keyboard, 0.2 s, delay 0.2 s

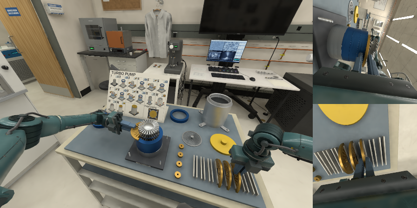R 323 482 236, -1 100 1, 96 1 -27, 6. L -109 412 401, 94 0 -35, 0 -100 -1, 15. Base. Head 11 34. Camera 548, 0 57 82, 100 0 0

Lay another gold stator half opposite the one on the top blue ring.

R> r9 x6 L> a11 w4
